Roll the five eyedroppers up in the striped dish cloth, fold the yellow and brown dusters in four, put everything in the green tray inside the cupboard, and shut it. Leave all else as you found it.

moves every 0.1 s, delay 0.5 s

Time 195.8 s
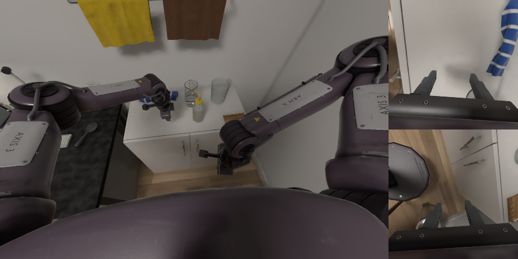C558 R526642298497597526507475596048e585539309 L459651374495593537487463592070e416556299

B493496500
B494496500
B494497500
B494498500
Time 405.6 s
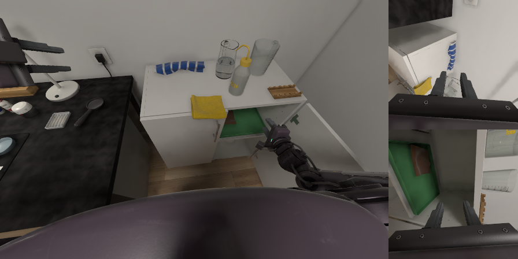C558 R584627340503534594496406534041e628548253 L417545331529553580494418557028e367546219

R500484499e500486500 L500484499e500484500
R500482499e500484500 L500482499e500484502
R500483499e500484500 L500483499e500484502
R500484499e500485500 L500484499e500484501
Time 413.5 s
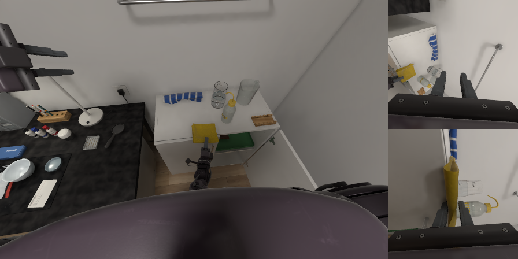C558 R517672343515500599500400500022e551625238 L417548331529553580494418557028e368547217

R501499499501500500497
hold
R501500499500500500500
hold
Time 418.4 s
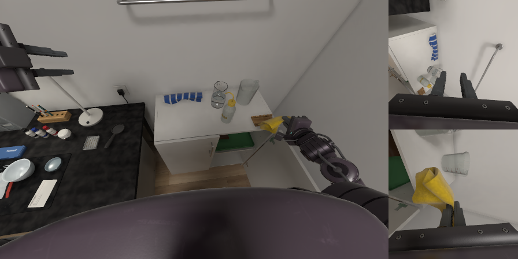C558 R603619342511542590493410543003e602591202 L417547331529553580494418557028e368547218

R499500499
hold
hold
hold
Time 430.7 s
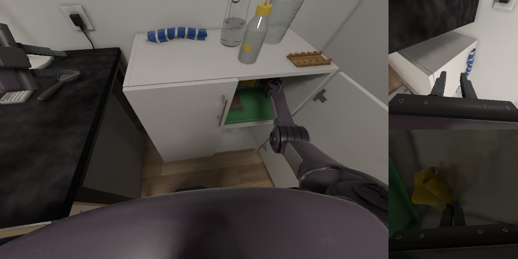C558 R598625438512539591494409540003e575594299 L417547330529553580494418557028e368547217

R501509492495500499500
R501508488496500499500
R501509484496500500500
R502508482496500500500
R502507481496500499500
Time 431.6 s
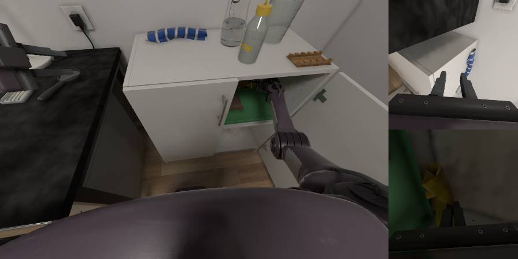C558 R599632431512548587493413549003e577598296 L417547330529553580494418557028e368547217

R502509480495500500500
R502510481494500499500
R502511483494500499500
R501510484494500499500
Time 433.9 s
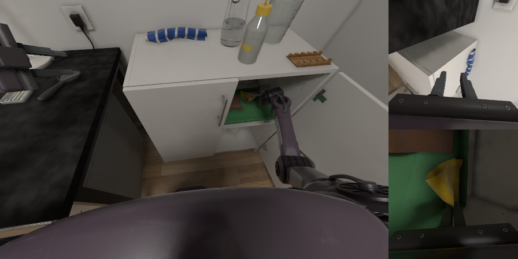C558 R601645409515565574490426567003e581609279 L417547330529553580494418557028e368547217

R501510494496500500500
R500508495497500500500
R500504497498500500500
R500501498
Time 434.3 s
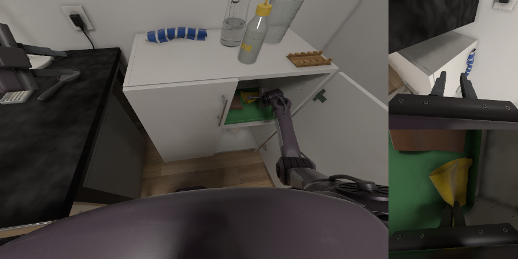C558 R601650405515570569489432572003e582610278 L417547330529553580494418557028e368547217

hold
hold
hold
R500498501500500500511
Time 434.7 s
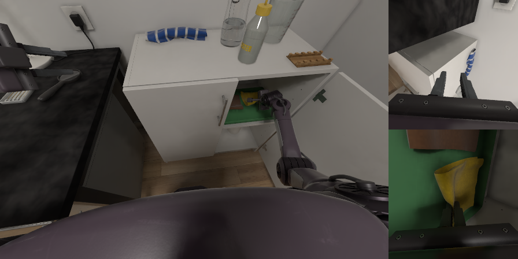C558 R602654403516574565488436576003e582610278 L417547330529553580494418557028e368547217

R499497503500500500525
R499496504
R499496504500500500529
hold
R500498498
R501499493e498504496
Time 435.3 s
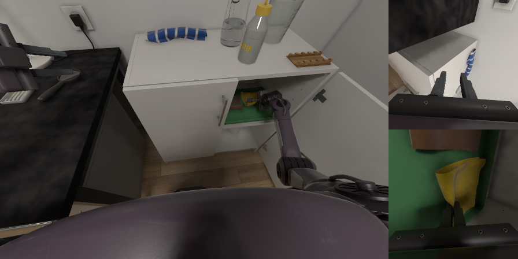C558 R602654402516575564488437576003e582610278 L417547330529553580494418557028e368547217

R502499491e498505493
R501498489
R502498487
R502497486
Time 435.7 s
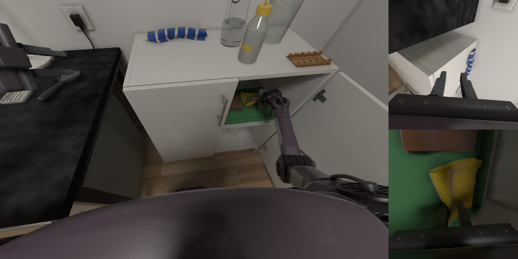C558 R601653404516575564488437576025e582609280 L417547330529553580494418557028e368547217

R502495485
R502494485
R502494487
R501495492
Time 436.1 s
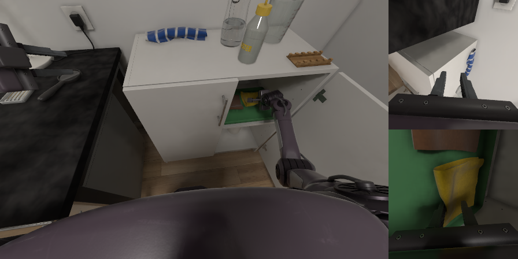C558 R602653401516575564488437576032e582611276 L417547330529553580494418557028e368547217

hold
hold
hold
R499490495502500500500
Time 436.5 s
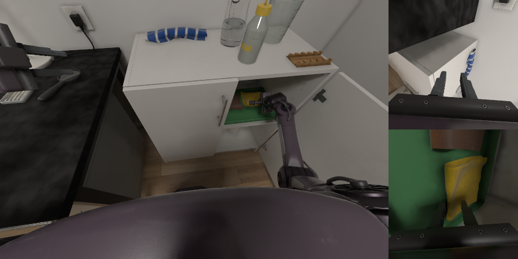C558 R602651394516575564488437576032e582614270 L417547330529553580494418557028e368547217

R498479488504500500505
R496471479506500501500 L500499499
R494467472507500502509e490512472
R493469465508499502500e486513466
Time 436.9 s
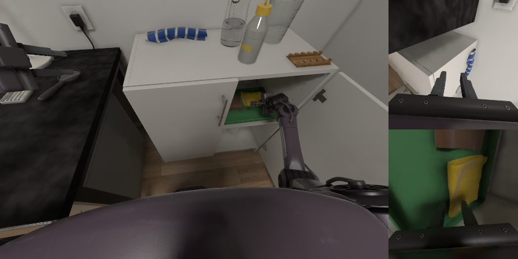C558 R603650392516575564488437576032e583614269 L417547330529553580494418557028e368547217

R493473460509500501507e486512459
R493478456510500502500
R492482455509500502505
R492487456509500502500
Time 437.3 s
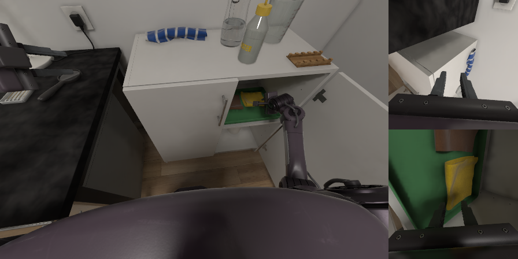C558 R601641386515570570489431572033e582616263 L417547330529553580494418557028e368547217

R492490459508500503500e479499454
R493493464507500503500e478497462
R495495471506500502504
R496498478504501502500
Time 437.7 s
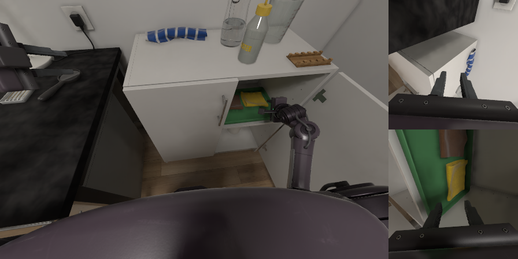C558 R598629368514560579490422562051e576622245 L417547331529553580494418557028e368547218

R497499485
R499500492501500501500
hold
hold
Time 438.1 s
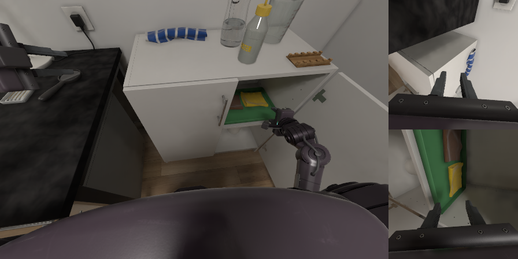C558 R595625351512551585493415552055e567621225 L417548331529553580494418557028e368547218

hold
hold
R500497500 L501497499
R500494500e499495500 L501494499e500494500
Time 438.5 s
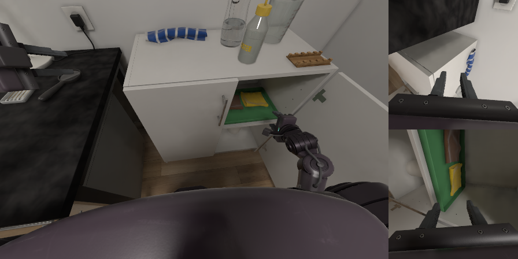C558 R594625346512549586495413550055e563620217 L417548331529553580494418557028e368547218

R501490500e498490500 L501490499e500489499
R501487499e499486499 L501487499e500486499
R501485499e500484499 L500484499e500484500
R500481499e500481500 L500480499e500481500
R500477500e500480501 L501477499e500479502
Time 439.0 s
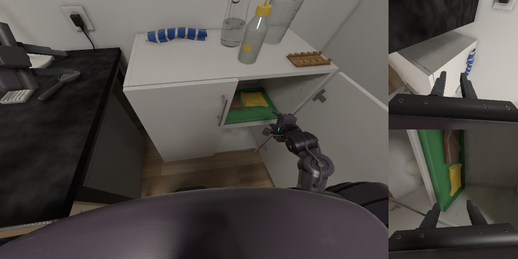C558 R594624346512549586495413550055e563620217 L417547331529553580494418557028e368547218

R501474500e502479501 L501474499e499479504
R501475499e502479501 L501474499e499478504
R501477499e501480500 L501476499e500479502
R500479499e500480500 L501479499e500480501
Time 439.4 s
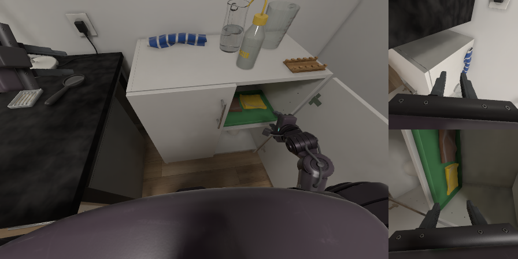C558 R594625346512549586495413550055e563621217 L417547331529553580494418557028e368548218

R500479500e500480500 L500479499e500480500
R500479500e500479500 L500479499e500479500
R501479499e500479500 L501478499e500478500
R501479499e500479500 L501478499e500479501
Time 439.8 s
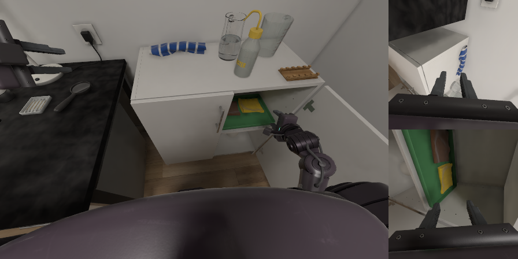C558 R594623346512549586495413550055e563621218 L417546331529553580494418557028e368548219

R501478499e500479500 L501478499e500479501
R500479500e499479500 L501478500e500478500
R500479500e500479500 L501479499e500478500
R500479499e500479499 L500479499e500479500
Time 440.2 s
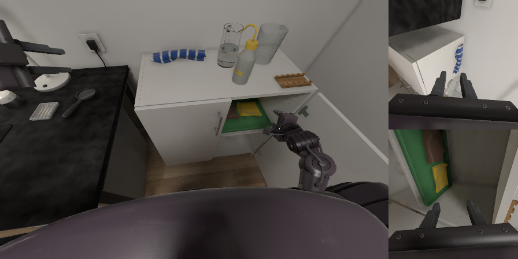C558 R594623346512549586495413550055e564621218 L417546331529553580494418557028e368548219

R501478499e500479500 L501478499e500479501
R501477499e500479500 L501477499e500479502
R501479499e500479500 L501478499e500479500
R501479499e500480500 L501478499e500479500
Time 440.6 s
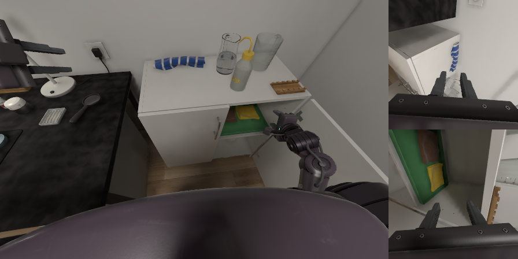C558 R594623346512549586495413550055e563621218 L417546331529553580494418557028e368548219

R500479499e500480500 L501479499e500479500
R500479500e500480500 L501478499e500480501
R501480500e499479500 L500479499e500480500
R501478499e500479500 L501477499e500479501
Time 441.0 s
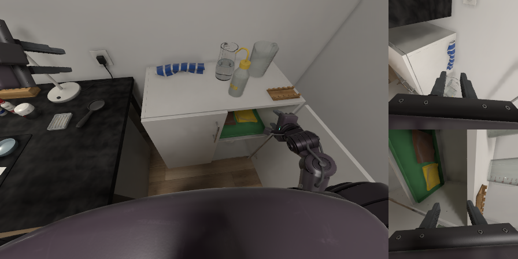C558 R594623346512549586495413550055e564621218 L417546331529553580494418557028e368548219

R501479499e500479499 L501479499e500479500
R501479499e500479500 L501479499e500479500
R500479499e499479500 L501479499e500479500
R500479499e500479500 L501479499e500479500
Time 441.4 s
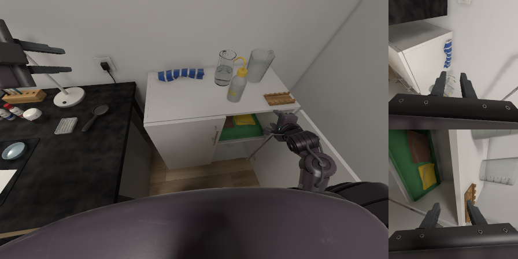C558 R594623346512549586495413550055e564621218 L417546331529553580494418557028e368548219

R501479499e500480500 L501478499e500479500
R501478500e500480501 L501478499e500480501
R501479500e500479500 L501478499e500480501
R501478499e500479500 L501477499e500478500
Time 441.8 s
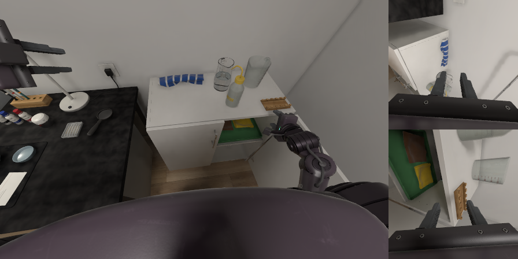C558 R594623346512549586495413550055e564621217 L417546331529553580494418557028e368548219

R501479499e500479500 L501479498e500479500
R500482499e498479499 L501482498e500480498
R500486499e497480498 L500484499e501480496
R501489499e498486499 L500489499e500485498
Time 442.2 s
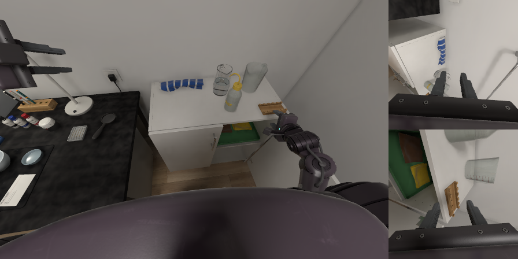C558 R594623346512549586495413550055e563620218 L417546331529553580494418557028e368547219

R501492499e500493500 L501492499e500492500
hold
hold
hold
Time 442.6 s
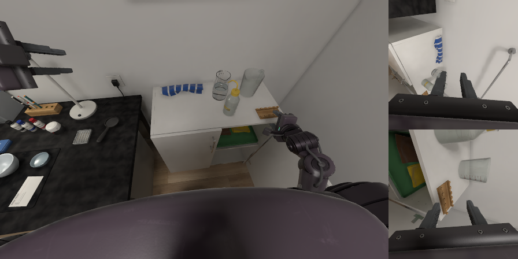C558 R593624346512549586495413550055e563621217 L417547331529553580494418557028e368548218

hold
R491499498499500500503
R480500497496500501506
R469501495494500501500
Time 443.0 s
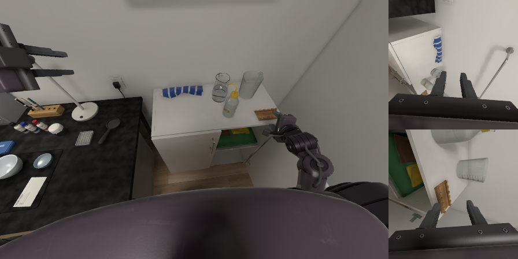C558 R594625346512549586495413550055e563620217 L417548331529553580494418557028e368547217

R461501494492499501511
R457501493491499502500
R456501493491500502505
R455502493491500502500
R454502493491499503504
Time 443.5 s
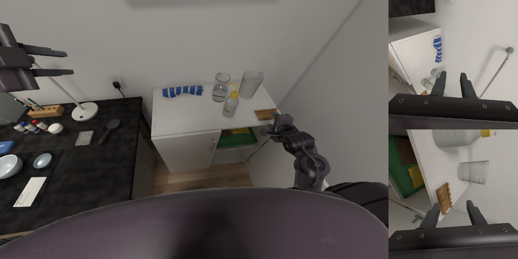C558 R589625345511552585496415552055e561620217 L417547331529553580494418557028e368547218

R454502492490499503500
R454503492490500503507
R454504494489502505500
R455504496488504507506
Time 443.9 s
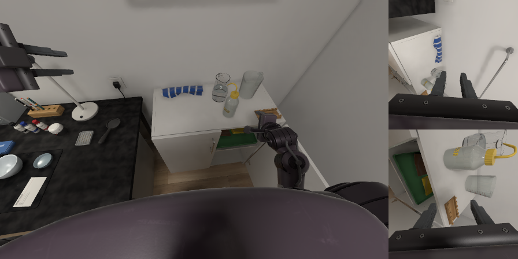C558 R571626343510562578497422563071e561619215 L417548331529553580494418557028e368547218

R452502500488505508500
R452501503489505508505
R457501504490504508500
R463501505491503507503e463509527
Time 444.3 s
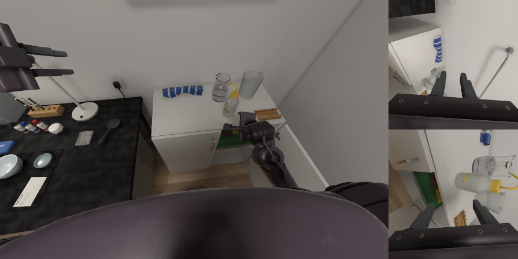C558 R550627340506573568499432573082e589615228 L417547331529553580494418557028e368547218

R469501505492502506500
R474500504494502505500
R481500502496502503500
R488500501497501502500
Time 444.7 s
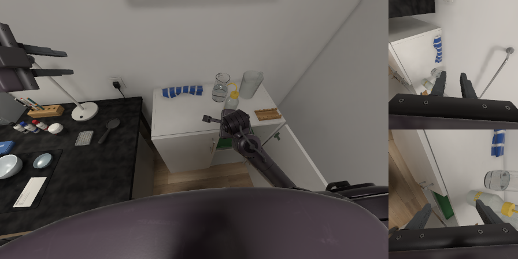C558 R530629340503585553512447584093e584618249 L417548331529553580494418557028e368547217

R495500501
R499499500500500501503
hold
hold
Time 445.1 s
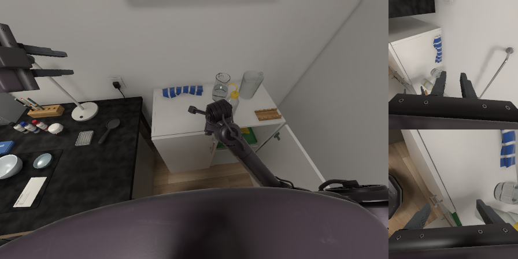C558 R515630342497590542520459589096e570621259 L417548330529553580494418557028e368547217

hold
R501499499500500500503
hold
hold
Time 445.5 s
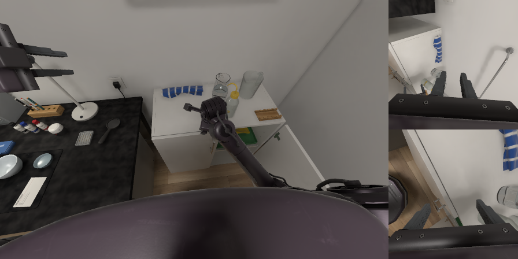C558 R511630343495592540521462590096e567622261 L417548330529553580494418557028e368547217

hold
hold
R502500499
R503501499
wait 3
B503499504
